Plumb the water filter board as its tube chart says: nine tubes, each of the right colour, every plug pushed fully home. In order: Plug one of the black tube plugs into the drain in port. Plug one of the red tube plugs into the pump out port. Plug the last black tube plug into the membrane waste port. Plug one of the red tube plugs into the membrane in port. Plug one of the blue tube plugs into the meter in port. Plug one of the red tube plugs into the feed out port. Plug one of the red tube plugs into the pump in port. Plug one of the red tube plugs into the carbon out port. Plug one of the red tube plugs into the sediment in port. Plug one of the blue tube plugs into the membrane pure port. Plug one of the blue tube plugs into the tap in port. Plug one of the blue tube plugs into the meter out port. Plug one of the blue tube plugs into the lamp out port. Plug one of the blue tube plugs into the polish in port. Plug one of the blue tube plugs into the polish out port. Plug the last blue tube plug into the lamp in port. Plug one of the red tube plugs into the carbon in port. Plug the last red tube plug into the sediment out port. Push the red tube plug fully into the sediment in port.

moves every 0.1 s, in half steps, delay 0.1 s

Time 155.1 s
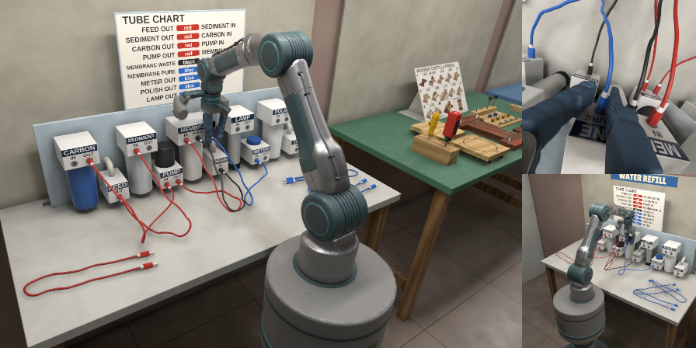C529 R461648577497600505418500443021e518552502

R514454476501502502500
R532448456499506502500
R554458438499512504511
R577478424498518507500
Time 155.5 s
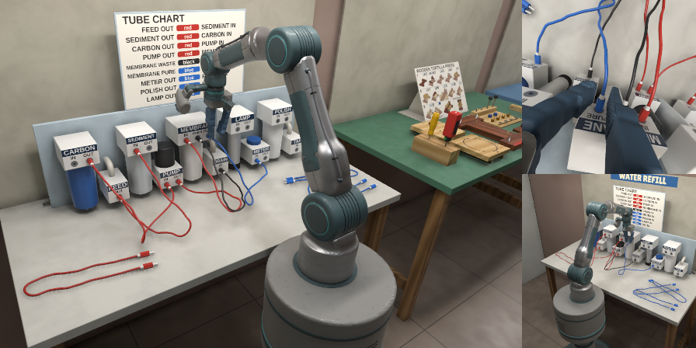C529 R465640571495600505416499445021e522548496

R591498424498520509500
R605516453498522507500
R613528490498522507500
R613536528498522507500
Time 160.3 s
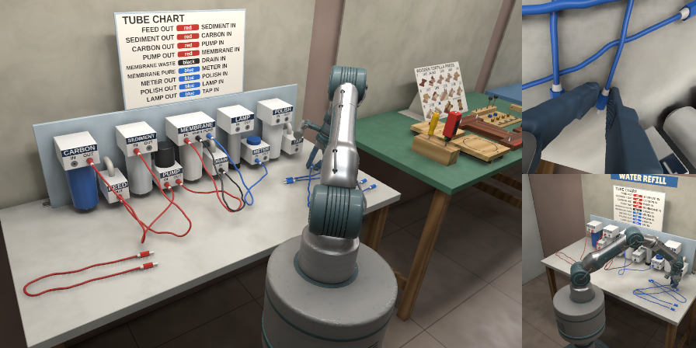C529 R561696626472595515407470519016e567580539

hold
hold
hold
hold
R499482496501498498500
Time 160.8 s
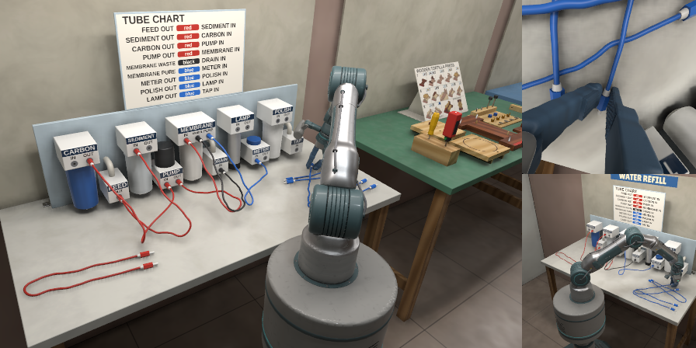C529 R561696626472595514407470519013e567580539

R505456488501494496500
R527436460502478483500
R551434428500462469500
R566450408502450462500
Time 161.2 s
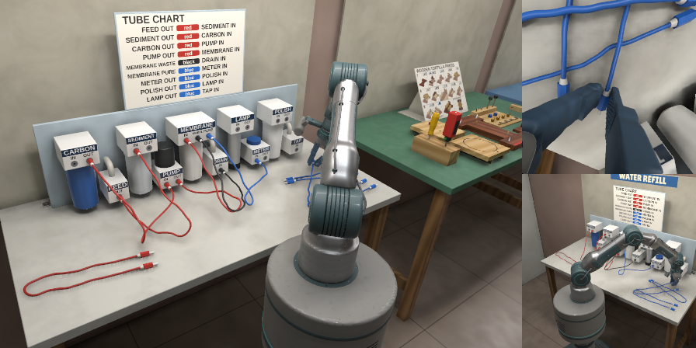C529 R563689623476596513404474513013e566575535

R567466410504448460500
R542480439505456465500
R506486482507464471500
R466498534511460470500
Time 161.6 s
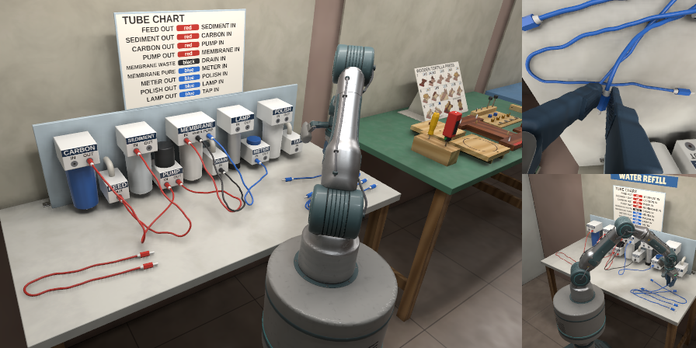C529 R575682607496599513402499480013e565561523

R439506572515450465500
R424514595520448466500
R425520599521454472500
R441520580517470485500
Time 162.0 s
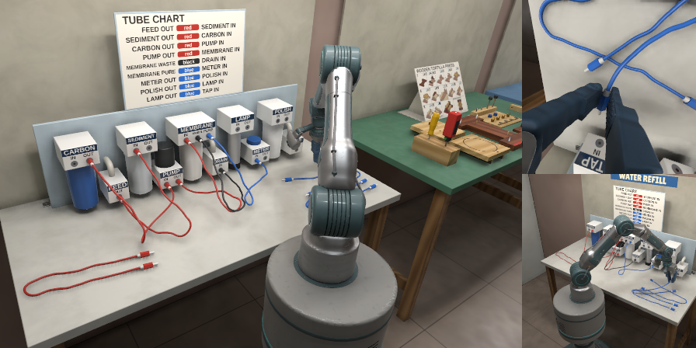C529 R565683619513596524416523451013e555564527

R457514557
R479504530
hold
R498498499502500499500
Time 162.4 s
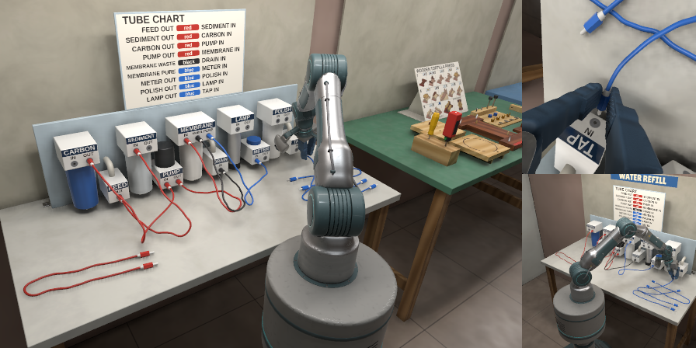C529 R556687632515593532424532443013e550571534

R499496496
hold
hold
hold
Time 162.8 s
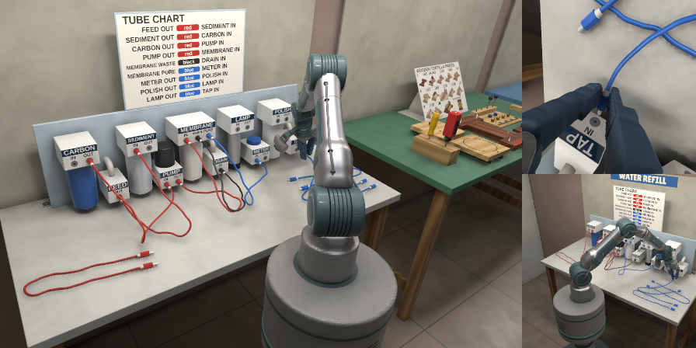C529 R555687632515593533424532443013e549571534

hold
R501498498
hold
hold
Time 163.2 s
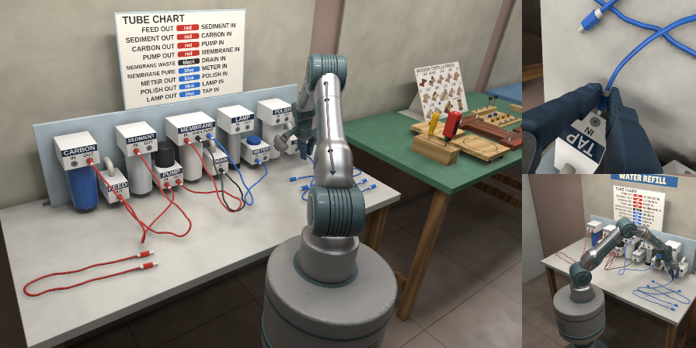C529 R555687632515593533424532443013e550571534

hold
R493496506
R488496516498500499500
R486496518
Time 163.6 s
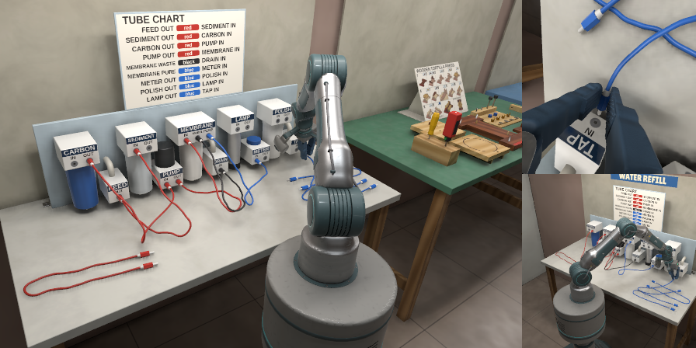C529 R555687633515593533424532443013e549571534

R488496516
R491496513
R490496511
R490496509
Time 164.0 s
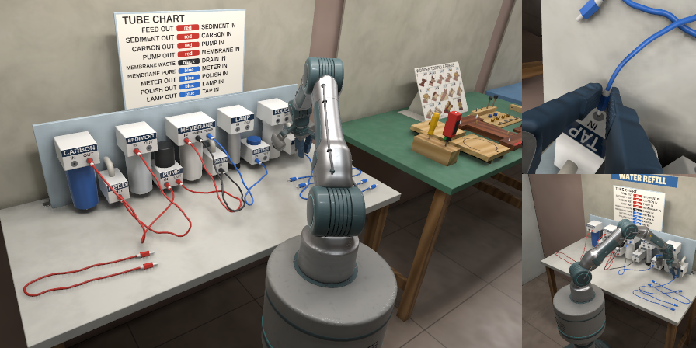C529 R553687636516594532425532443013e548574536

R488494509
R489494511
R486492516
R484492519
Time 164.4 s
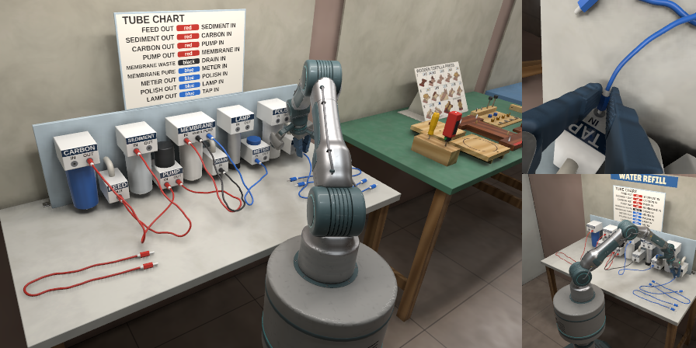C529 R551687638516594531424532443013e547576537

R484492519
R486492518504498501500
hold
hold
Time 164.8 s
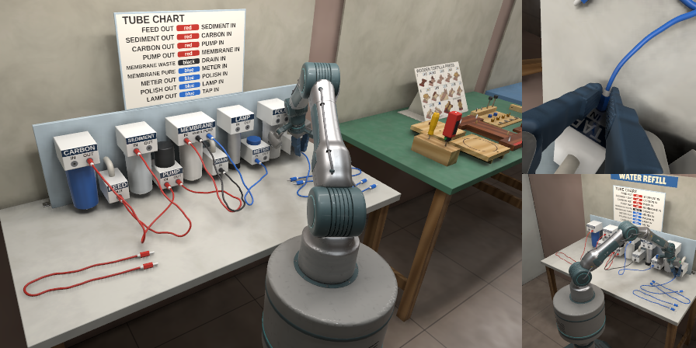C529 R550687640517594530424532443013e546578539

hold
R495494505
R497496503504498501510
R496496501502498501509
hold
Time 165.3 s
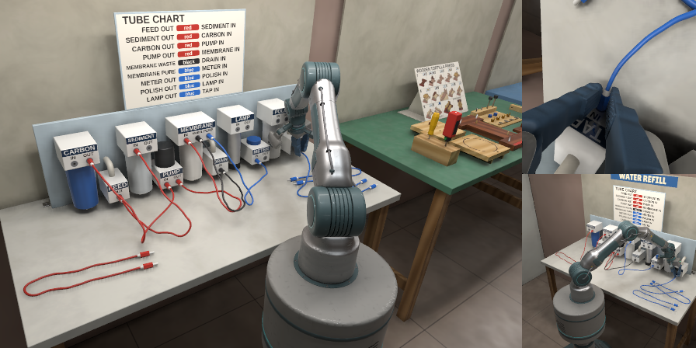C529 R550687640516594531424532443013e546578539

hold
R501492498
R508480485
R518466468500496500500
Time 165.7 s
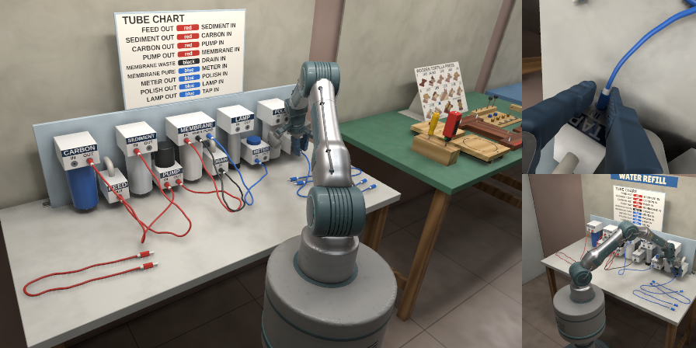C529 R549687640515594532424532443022e546577538

R525454446496478507500
R528456428488456516511
R519464424480442520500
R502470429477436521500
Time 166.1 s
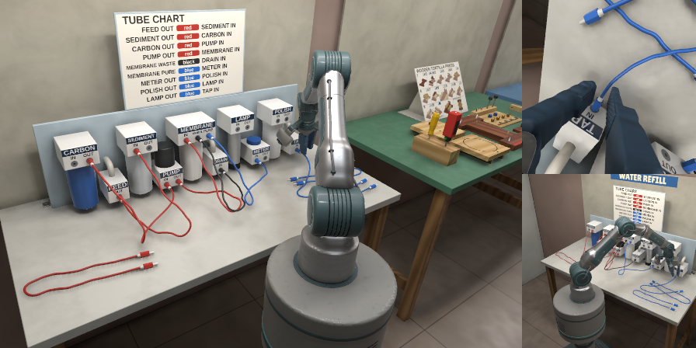C529 R555679629504596529436524427022e552568531

R485476429474434517500
R478482425473434515500
R474492424470434512500
R472502425469434508500
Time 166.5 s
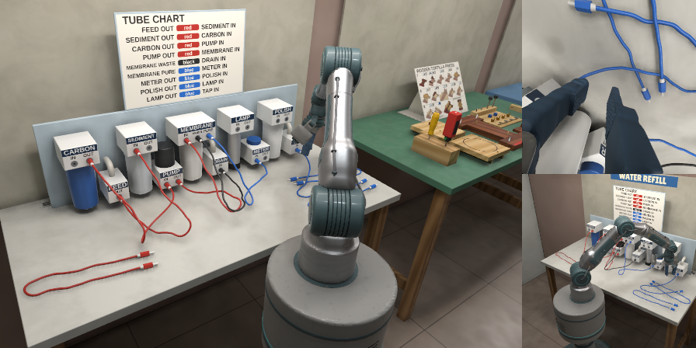C529 R553675615484598508473504404033e557564527

R468514428468434504500
R468520428468434502500
R470528434468436498500
R475536438470440496500
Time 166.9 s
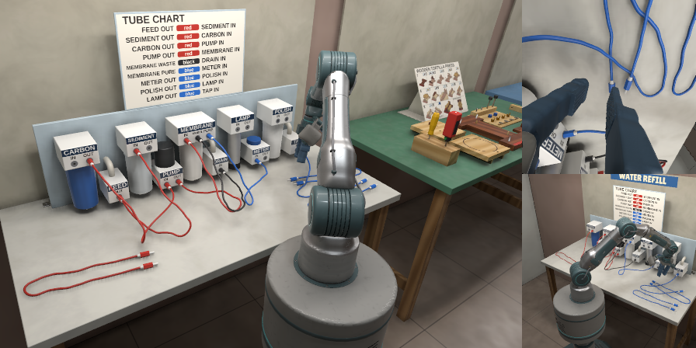C529 R548678603484597483513485402033e556568531

R482544457480458495500
R491546473489476497500
R496530486
hold
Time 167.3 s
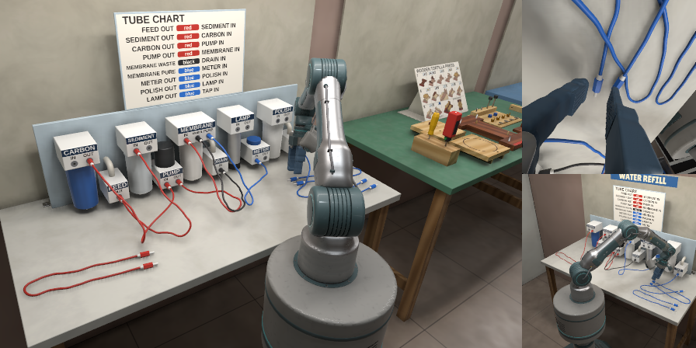C529 R544688594495594465542470414033e551574536

hold
hold
R499498498499500498500
hold
hold
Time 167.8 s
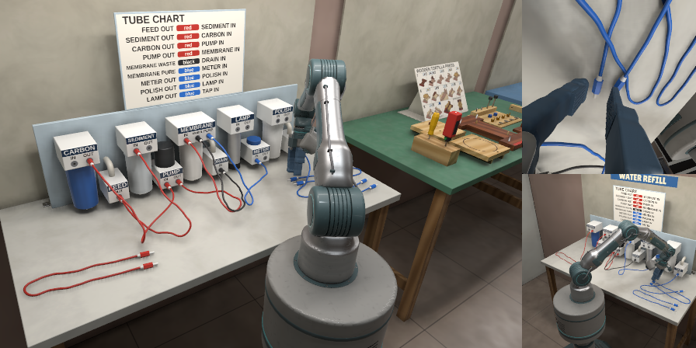C529 R544688594496594465542470414033e550575537

R500504506500500500485
R501510512
R501518510
R499520502
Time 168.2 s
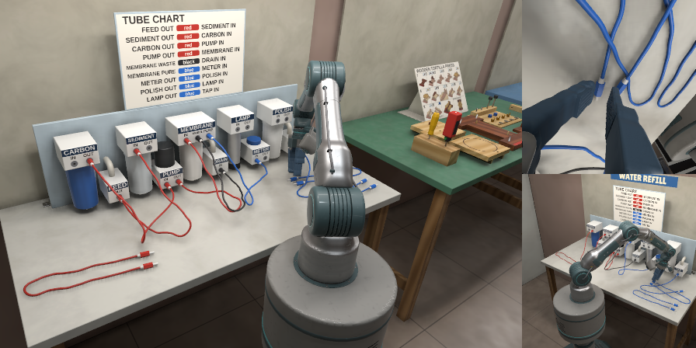C529 R544690595496593464542469415018e550577538

R499520498
R499518498
R499514498
R499512498
